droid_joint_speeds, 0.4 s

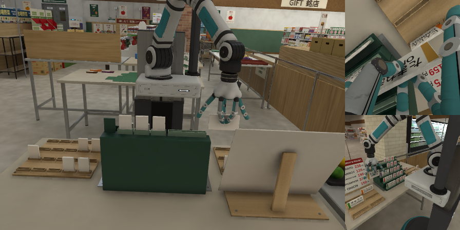R joints -33 22 108 0 49 33, 481 279 198, 0 1 -100, 100 0 0, 6, tips 0 -10 146, 95 -31 143, 7 9 146, -6 9 146, -94 -31 143. Torso joints 714. Base. Camera 1388 75 531, -94 1 -34, -1 100 4

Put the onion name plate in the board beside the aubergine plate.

[0.42, -0.09, -0.15, 0.00, 0.24, -0.42, 1.00, 0.000, 0.000, 0.000, 0.000, 0.000, 0.000, 0.000, 0.000, 0.000, 0.000, 0.000, 0.000, 0.004, 0.002, 0.002, 0.000, 0.000, 0.000, 0.000]
